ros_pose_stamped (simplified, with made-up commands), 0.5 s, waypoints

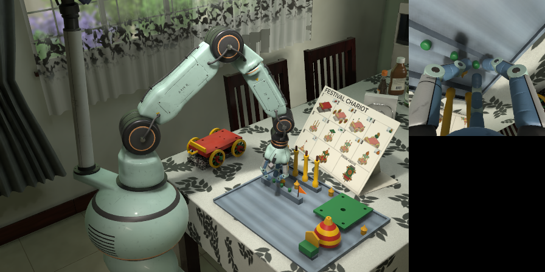R 364 -277 60, 4 13 -99, 32 94 14, 20, tips 0 -18 146, 16 9 147, -15 9 147. Base. Camera -853 -871 961, 71 53 -47, 57 -82 -6
pose: {position: {x: 0.3642, y: -0.2766, z: 0.0601}, orientation: {x: 0.162, y: 0.984, z: 0.069, w: 0.008}}
gripper: {position: 0.0199}
thumb: {thumb_x: 0.0000, thumb_y: -0.0180, thumb_z: 0.1464}
index: {index_x: 0.0156, index_y: 0.0091, index_z: 0.1465}
middle: {middle_x: -0.0155, middle_y: 0.0088, middle_z: 0.1465}
base: {forward: 0.0000, left: 0.0000, turn_left: 0.000}

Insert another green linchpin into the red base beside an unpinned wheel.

pose: {position: {x: 0.3642, y: -0.2766, z: 0.0481}, orientation: {x: 0.160, y: 0.984, z: 0.071, w: 0.008}}
gripper: {position: 0.0189}
thumb: {thumb_x: 0.0000, thumb_y: -0.0157, thumb_z: 0.1462}
index: {index_x: 0.0137, index_y: 0.0081, index_z: 0.1465}
middle: {middle_x: -0.0136, middle_y: 0.0081, middle_z: 0.1465}
base: {forward: -0.0003, left: 0.0000, turn_left: 0.000}
